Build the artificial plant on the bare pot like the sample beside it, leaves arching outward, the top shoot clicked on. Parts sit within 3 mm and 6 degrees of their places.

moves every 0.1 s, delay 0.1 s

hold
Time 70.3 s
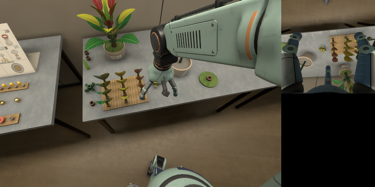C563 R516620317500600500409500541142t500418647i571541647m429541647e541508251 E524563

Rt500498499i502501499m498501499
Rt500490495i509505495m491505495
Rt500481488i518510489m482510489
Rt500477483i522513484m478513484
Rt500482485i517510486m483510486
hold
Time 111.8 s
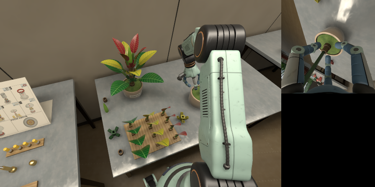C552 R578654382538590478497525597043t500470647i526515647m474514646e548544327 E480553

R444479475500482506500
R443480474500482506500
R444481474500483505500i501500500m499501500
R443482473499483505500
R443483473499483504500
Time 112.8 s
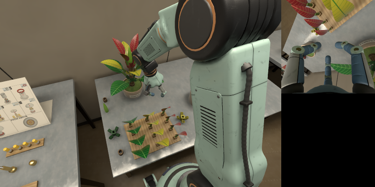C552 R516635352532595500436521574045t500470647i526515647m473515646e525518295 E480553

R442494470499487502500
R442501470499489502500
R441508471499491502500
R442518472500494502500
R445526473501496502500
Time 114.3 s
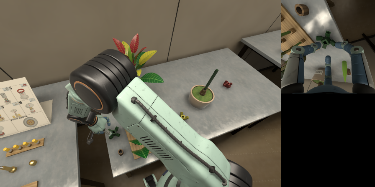C552 R451681319525597508426513566045t500470647i527515647m473515646e479549294 E480553

R501508501
hold
R500501500
hold
hold
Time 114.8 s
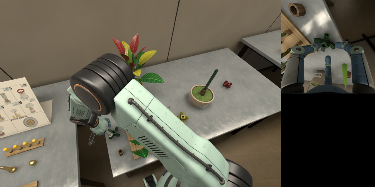C552 R451683320524597508426513566045t500470647i527515647m473515646e478550294 E480553

hold
R503508500500501500500
R505516500
R506519500
R505517501i499500500
R504513501t500504499i495497499m504497499
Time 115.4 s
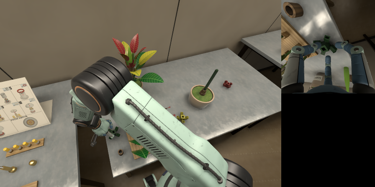C552 R453689320525597508427513567045t500470647i527515647m473515646e477555296 E480553

R502509501t500505500i496498500m504498500
R501505501t500504500i498499500m503499500
R502502500t500504499i495497498m505498499
R502499500t500504500i496498500m503498500
Rt500504500m503498500
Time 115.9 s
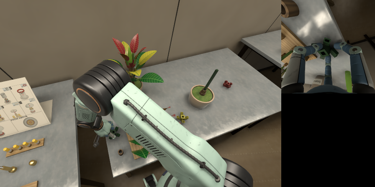C552 R454693320524597508427513567034t500476646i522512646m478513646e476556297 E480553

R501500501t500503501i498499501m502498501
R501500501t500499501i497498501m500499501
R501500500t500503499i496498498m504497498
Rt500507496i491495495m510494495
Rt500511495i489494493m513492493
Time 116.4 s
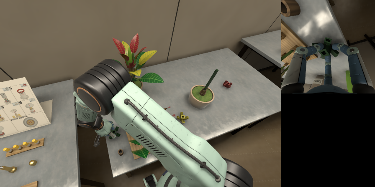C552 R454693320524597508427513567027t500478647i517509646m480512646e477556297 E480553

Ri491495495
R500498500m510490495
R498487499t500509497i498499500m508489496
R497474499
R499459500500499500500m507488495
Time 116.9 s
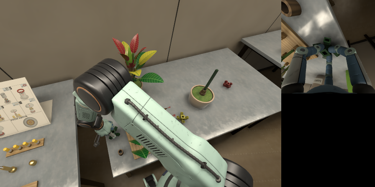C552 R454689320524597508427513567017t500480646i508505641m484513645e478552296 E480553

R503449501499498500500
R507441503498498499500
R511438505498498499500
R513436505498497499500t500510496i498499499m507487495
R515436506497497499500
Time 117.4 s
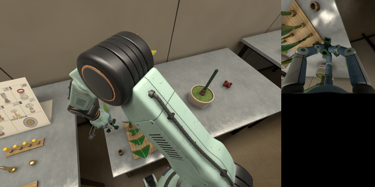C552 R457659322524597507424514564017t500480646i508504641m484513646e493531289 E480553

R520439508497497499500
R526443511498498499500
R535447515499498499500m507487494
R543455518499499499500
R549464521
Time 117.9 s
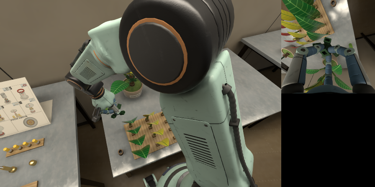C552 R472628327524597505421516559017t500480646i507504641m483512646e515515282 E480553

R554473523
R558482524
R560488525501501499500
R559491526m508486495
R559492526501501499500i500501500
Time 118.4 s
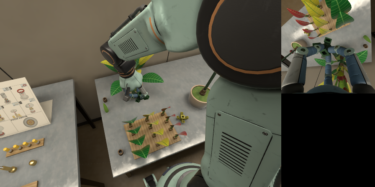C552 R502617339524597505422516560017t500480646i507504641m482511646e531509277 E480553

R560493526502501499500
R560493525i500499500m509488494
R561492525501501499500
R562492526501501499500
R561492526502501499500
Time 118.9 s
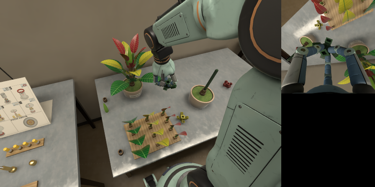C552 R534612352523597506422515561018t500480646i507504641m480511646e539507277 E480553

R561493526
R561492526502501499500
R560493526501502499500
R561493526501502499500
R561493526
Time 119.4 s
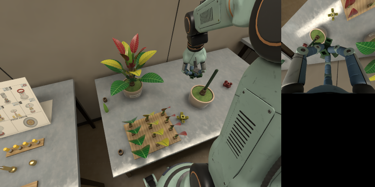C552 R566608366523597507424514563017t500480646i507503641m480511646e545510285 E480553

R562493526502501499500
R561493526
R560493525501501499500m511489494
R555495523501501499500
R540505517
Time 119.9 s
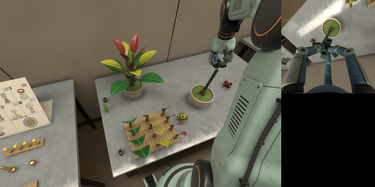C552 R599603379523597508425513565017t500480646i507503641m481511646e557517298 E480553

R523515510501501499500
R510517504
R503513501
R500508500
hold
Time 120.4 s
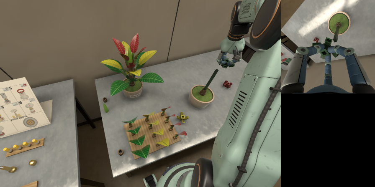C552 R608609383524597508426513566017t500480646i507503641m481511646e560521302 E480553

hold
hold
hold
R490505499501499499500
R481511499502498499500
R483513499
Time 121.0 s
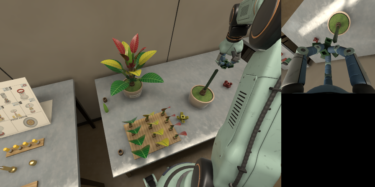C552 R605611383525596510425513565017t500480646i507503641m481511646e558520302 E480553

R492513499500499500500
R498513500
R500513500
R500511500
R500509500
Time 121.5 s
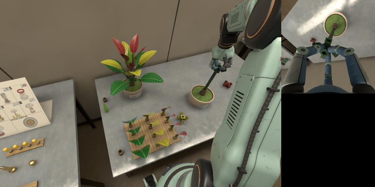C552 R602618382525596510424513564017t500480646i507503641m481511646e558521303 E480553

R500505500
hold
hold
R500509500502500496500
R499518500503500491500
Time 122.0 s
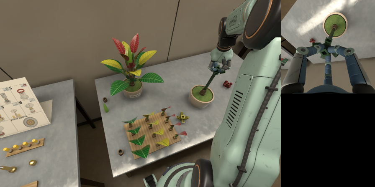C552 R602621382526596511424513564017t500480646i507503641m481511646e558521304 E480553

R498523500504500488500
R499525500505500487500
R499527500505500488500
R499528501504500490500
R499532501502500493500
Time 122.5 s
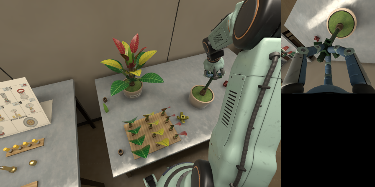C552 R602634382545587518428524566017t500480646i507503641m481511646e554524308 E480553

R500536501
R501538501501500499500
R501537501
R500534501
R500528501t500508496i500501500m509489494
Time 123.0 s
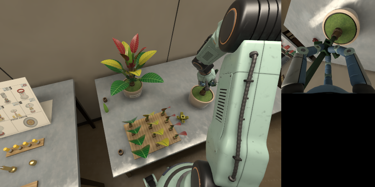C552 R602653382549585519429526566018t500480646i507504641m481511646e556534318 E480553

R500520501
R500514501t500507497i499501500m508492495
R500507500t500503499i499500500m502497499
Rt500499500i501500500m499501500
Rt500497500i503501500m497502500
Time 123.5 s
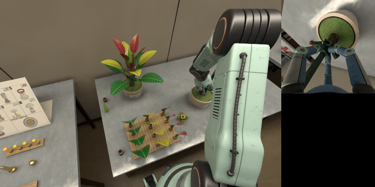C552 R601660382549585519430526566019t500479646i507504641m480511646e556537321 E480553

R499502500t500495500i505502500m496503500
Rt500494500i511506503m495503500
R499500499i512507504m497501500
Rt500499500i511507504
Ri507504503
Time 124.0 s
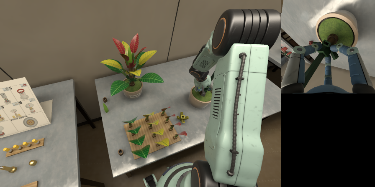C552 R601661382549585519429526566035t500472646i518510644m476514646e556538321 E480553

Ri504503502m501500500
hold
R499499500
R493490498
R486480495501503501500
R477479491507513503500t500504499i495497499m504497499
